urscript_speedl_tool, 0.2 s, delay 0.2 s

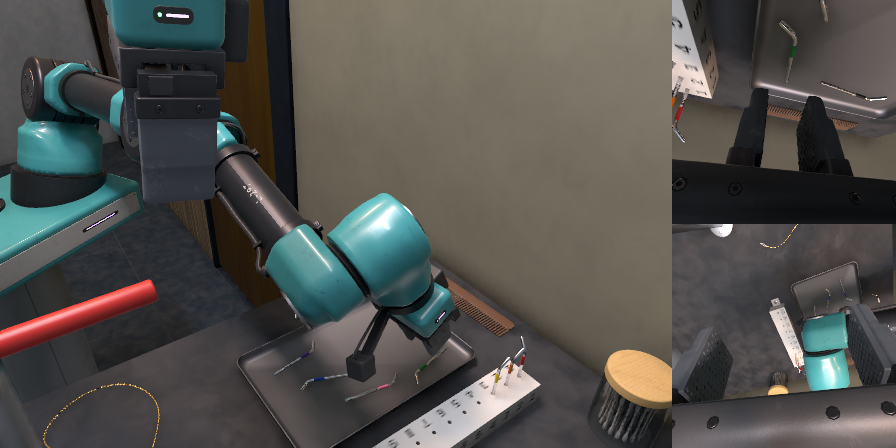R -110 130 303, -13 99 -5, -41 -1 91, 94. L 116 458 474, 37 89 25, -63 4 77, 26. Camera 530, 0 53 85, 100 0 0

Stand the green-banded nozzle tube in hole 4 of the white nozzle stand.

speedl(in_tool([0.000, 0.000, 0.000, 0.00, 0.00, 0.00]), a=5) # right
rq_move(1) # right
speedl(in_tool([0.002, -0.001, 0.000, 0.00, 0.00, 0.00]), a=5) # left
rq_move(183) # left
